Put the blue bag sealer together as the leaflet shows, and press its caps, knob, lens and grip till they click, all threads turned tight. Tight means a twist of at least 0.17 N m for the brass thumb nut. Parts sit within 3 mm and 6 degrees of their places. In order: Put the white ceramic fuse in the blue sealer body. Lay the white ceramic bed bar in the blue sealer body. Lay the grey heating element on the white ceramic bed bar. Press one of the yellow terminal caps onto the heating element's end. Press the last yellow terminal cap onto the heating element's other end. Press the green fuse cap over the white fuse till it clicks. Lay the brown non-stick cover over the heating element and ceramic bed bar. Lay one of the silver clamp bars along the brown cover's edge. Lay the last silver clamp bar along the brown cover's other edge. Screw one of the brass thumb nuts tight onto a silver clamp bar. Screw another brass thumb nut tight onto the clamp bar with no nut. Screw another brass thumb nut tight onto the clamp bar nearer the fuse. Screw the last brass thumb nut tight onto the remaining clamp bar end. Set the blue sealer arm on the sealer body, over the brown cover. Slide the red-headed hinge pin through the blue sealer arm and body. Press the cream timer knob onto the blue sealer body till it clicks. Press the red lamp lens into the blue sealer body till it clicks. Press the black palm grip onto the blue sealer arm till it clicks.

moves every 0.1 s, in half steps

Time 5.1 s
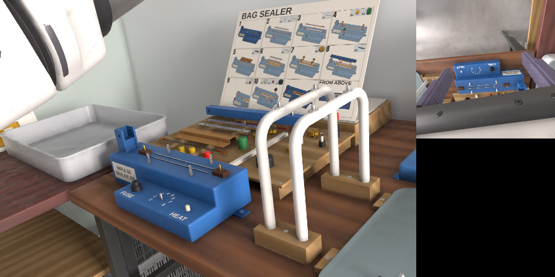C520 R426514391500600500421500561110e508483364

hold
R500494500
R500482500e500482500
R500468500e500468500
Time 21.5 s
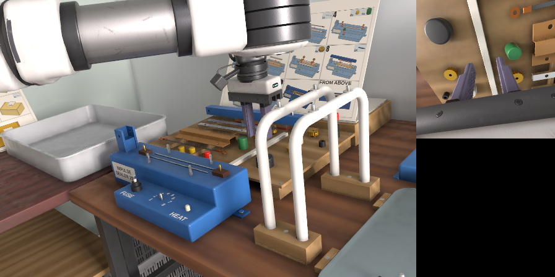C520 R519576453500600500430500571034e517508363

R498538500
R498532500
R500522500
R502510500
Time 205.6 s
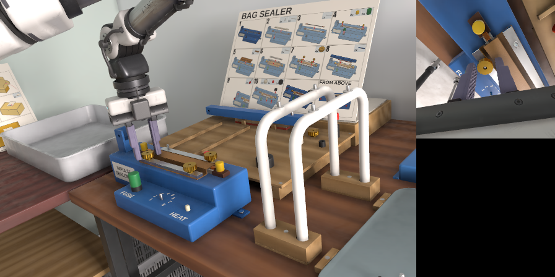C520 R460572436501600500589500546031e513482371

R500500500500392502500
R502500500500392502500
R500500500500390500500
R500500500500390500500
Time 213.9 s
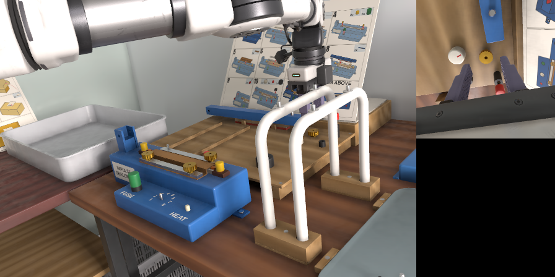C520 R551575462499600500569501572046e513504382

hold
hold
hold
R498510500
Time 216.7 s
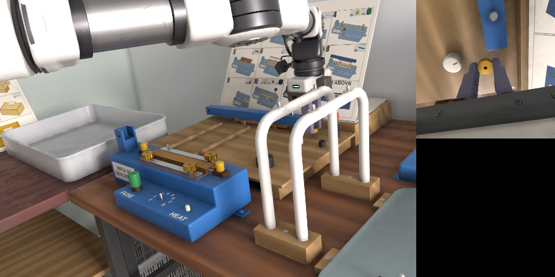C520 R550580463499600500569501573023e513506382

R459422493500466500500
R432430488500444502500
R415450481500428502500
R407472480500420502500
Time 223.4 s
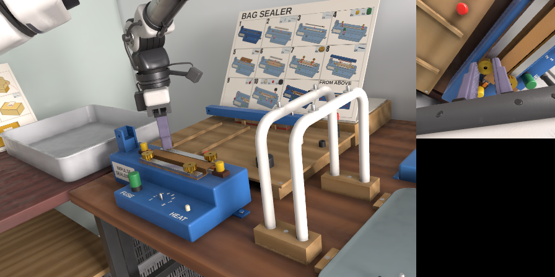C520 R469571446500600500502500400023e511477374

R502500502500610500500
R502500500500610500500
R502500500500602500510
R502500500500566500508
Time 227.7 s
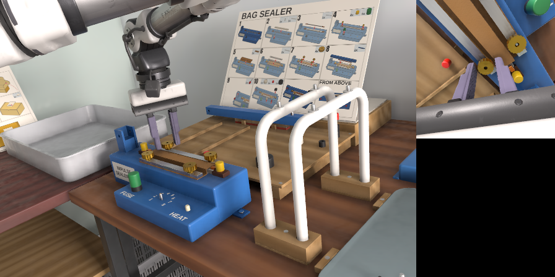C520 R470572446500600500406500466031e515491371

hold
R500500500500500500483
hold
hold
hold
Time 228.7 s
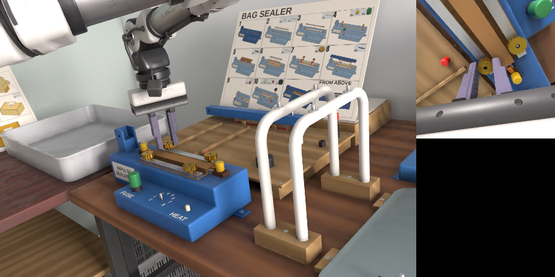C520 R470572446500600500406500467023e515491371

R500500500500594500500
R500500500500614500500
R500500500500614500500
R500500500500614500500
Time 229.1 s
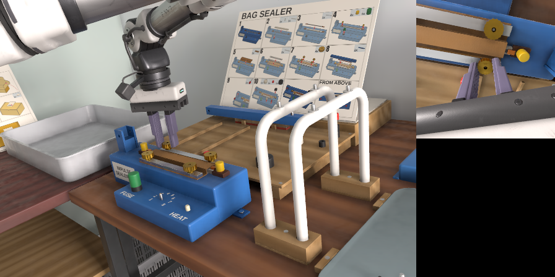C520 R470572446500600500411500546023e515490371

R500500500500616500500
R500500500500616500500
R500500500500614500500
R498500500500614500500
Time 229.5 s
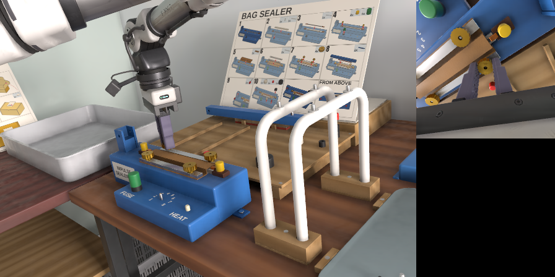C520 R470572446500600500465500594023e515489372

R498500500500616500500
R498500500500616500500
R500500500500614500500
R500500502500614500500
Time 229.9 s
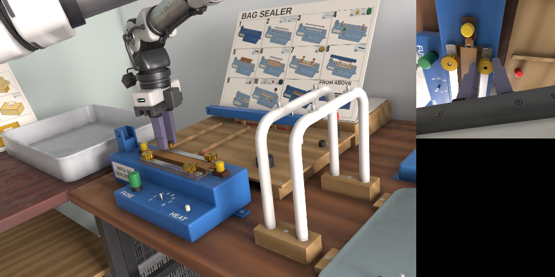C520 R470572446500600500554500584023e514487372

R500500502500616500500
R498500502500616500500
R500500502500616500500
R500500502500614500500
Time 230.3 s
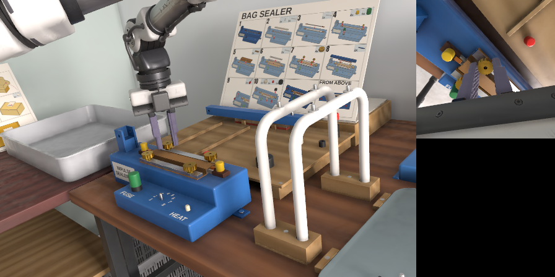C520 R470572446500600500597500525023e514485372

R500500502500614500500
R500500502500616500500
R500500502500616498500
R500500502500614498500
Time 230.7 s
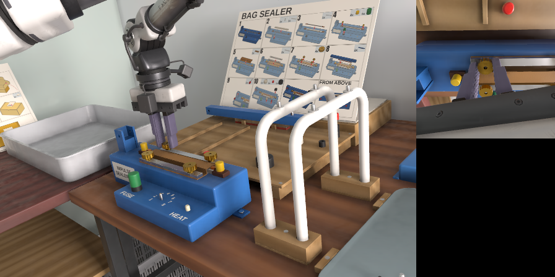C520 R469572446500600500584500445023e513483373

R500500502500614500500
R502500502500616500500e496494504
R502500502500616500500
R502500502500616498500
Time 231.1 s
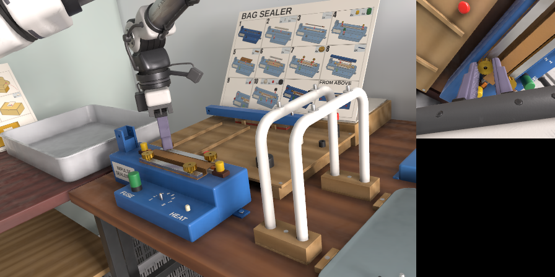C520 R469572446500600500505500400023e512481373

R502500502500614498500
R502500500500614500500
R502498500500608500510
R502498500500570500508
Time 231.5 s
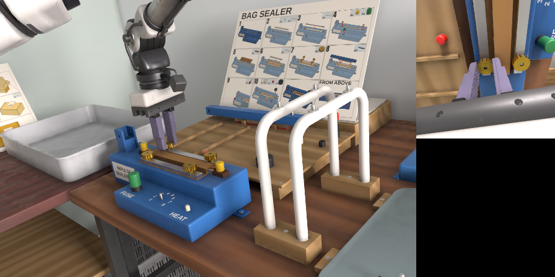C520 R469572446500600500434500425024e511477374

hold
hold
hold
hold
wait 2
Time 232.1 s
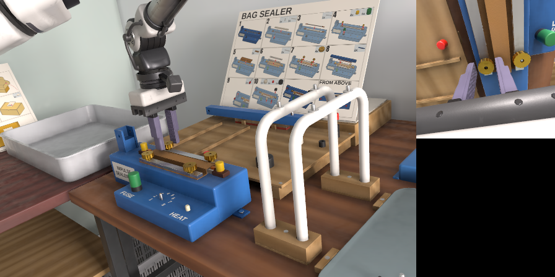C520 R470571446500600500430500428031e511477374

R500502500500484500500
R500504500500464500500
R500502500500430500500
R500500500500402500500
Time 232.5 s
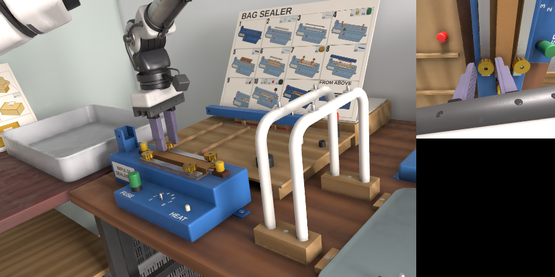C520 R470572446500600500452500412031e511478374

R500500500500388500500
R500500500500386500500
R500500500500386500500
R500500500500386500500
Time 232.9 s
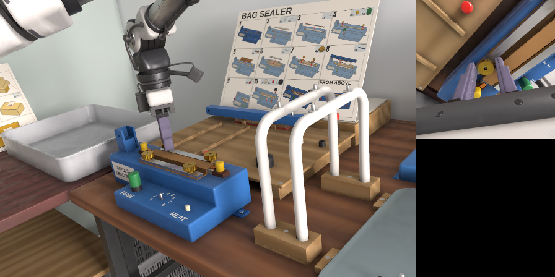C520 R470572446500600500531500405031e512481373

R500502500500384500500
R500502500500384500500
R498500502500386500500e506520497
R498498500500386500500
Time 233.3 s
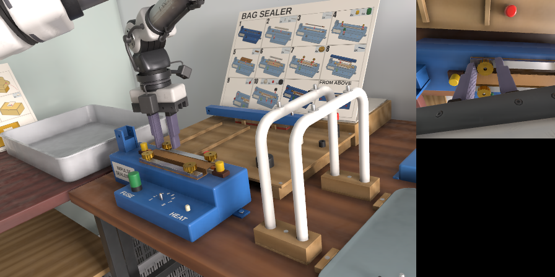C520 R470572446500600500591500460031e513484373

R500500500500384500500
R500500500500384500500
R500500500500386500500
R500500500500386502500
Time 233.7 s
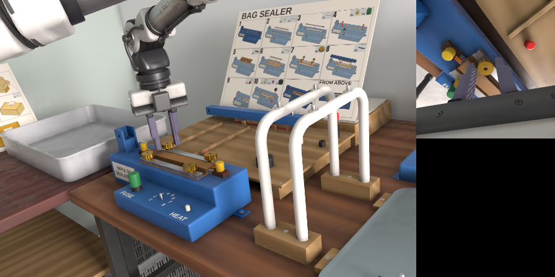C520 R470572446500600500591500541031e514486373

R500500500500384502500
R500500500500384500500
R500500500500386500500
R500500500500386500500
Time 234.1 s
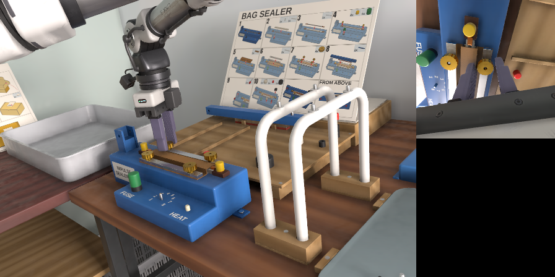C520 R470572446500600500531500595031e514488372

R500500500500386500500
R500500500500384500500
R500500500500384500500
R500500500500386500500
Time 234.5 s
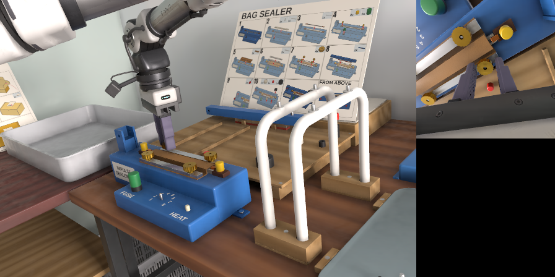C520 R470572446500600500450500587031e515489372

R500500500500386500500
R500500500500386500500
R500500500500384500500
R500500500500392500500
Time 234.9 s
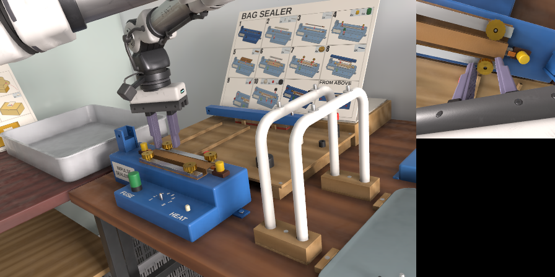C520 R470572446500600500405500532031e515490371

R500500500500432500500
R500500500500474500500
hold
R500500500500500500483
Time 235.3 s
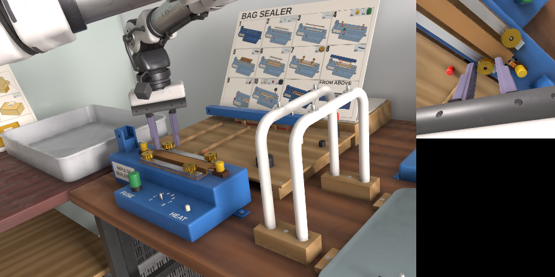C520 R470572446500600500400500491031e515490371

hold
hold
hold
hold
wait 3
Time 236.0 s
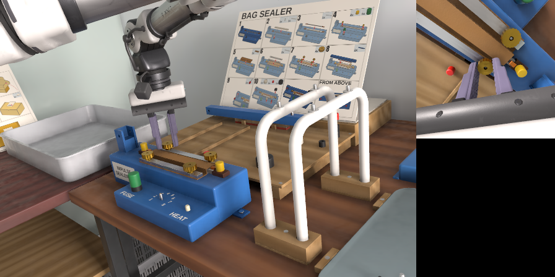C520 R470572446500600500400500491023e515490371

R500500500500544500500e502506498
R500500500500588500500
R500500500500608500500
R500500500500610500500
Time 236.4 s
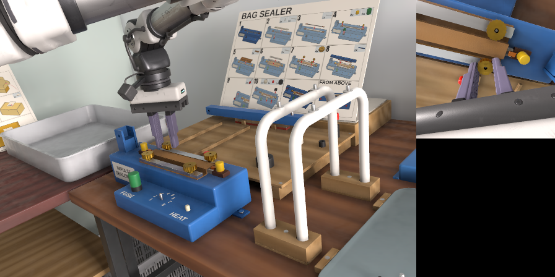C520 R470572446500600500408500540023e515490371

R500500500500610500500
R500500500500610500500
R500500500500610500500
R500500500500610500500
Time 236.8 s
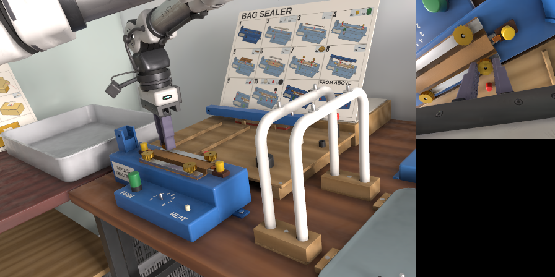C520 R470572446500600500456500590023e515489371

R500500500500610500500
R500500500500610500500
R498500502500610500500
R498500502500610500500
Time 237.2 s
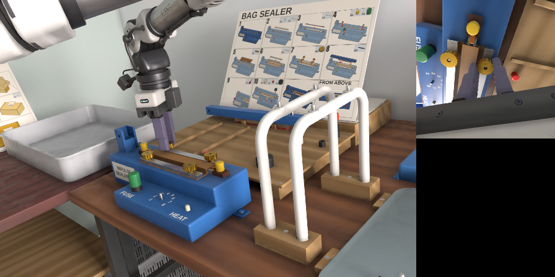C520 R470572446500600500543500590023e514488372

R500500502500610500500
R500500502500608500500
R500500502500608500500
R500500502500610500500
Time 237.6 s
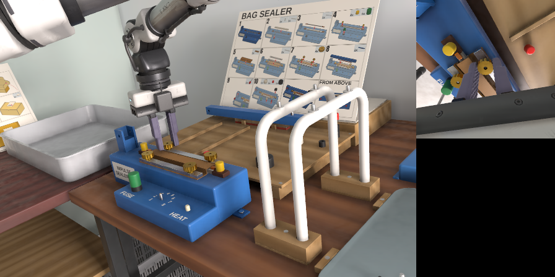C520 R470572446500600500594500533023e514486372

R500500502500610500500
R500500502500610500500
R500500502500610500500
R500500502500610500500
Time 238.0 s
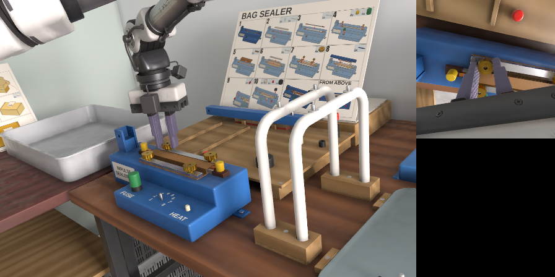C520 R470572446500600499590500456023e513484373

R500500502500610500500
R500500502500610500500
R502500502500610500500
R502500502500610500500
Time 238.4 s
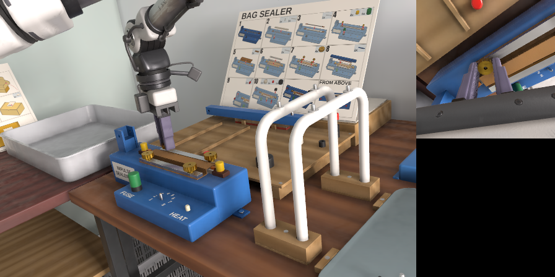C520 R469572446500600500531500405023e513482373

R502500502500610498500
R502500502500610498500
R502500500500610500500
R502500500500602500510
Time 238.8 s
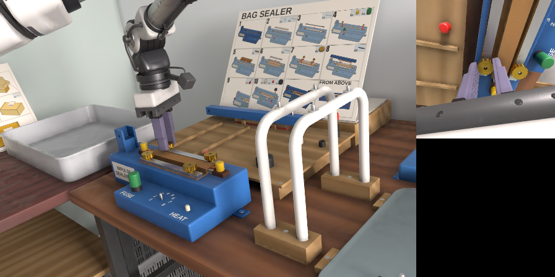C520 R469572446500600500463500407023e512479374

R502500500500566500508
hold
hold
hold
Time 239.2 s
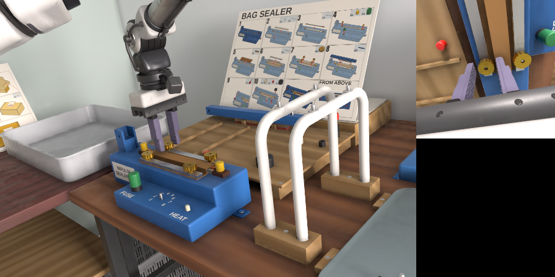C520 R470572446500600500430500429033e511478374

hold
hold
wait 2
R500500500500454500500
R500500500500408500500
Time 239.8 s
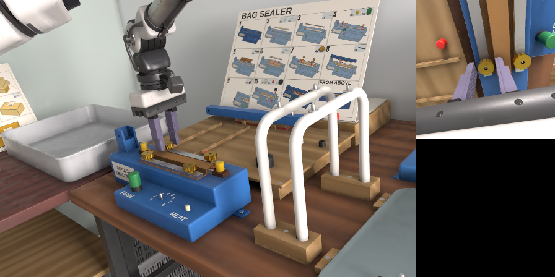C520 R470572446500600500432500426031e511478374

R500500500500388500500
R500500500500386500500
R500498500500384500500
R500500500500384500500
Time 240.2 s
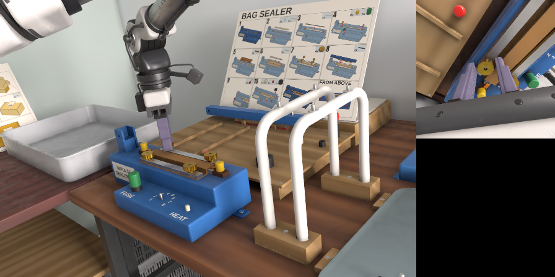C520 R470572446500600500517500401031e512481373

R500500500500386500500
R500500500500386500500
R500500502500386500500e506518495
R498500502500384500500
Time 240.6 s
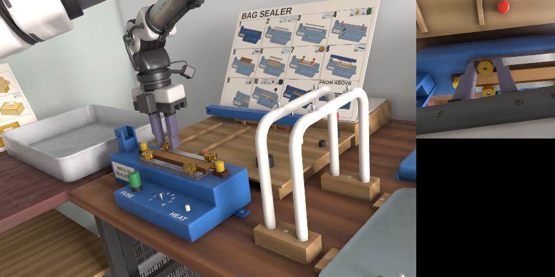C520 R470572446500600499584500446031e513483373

R498500500500384500500
R500500500500384500500
R500500500500386500500
R500500500500386502500
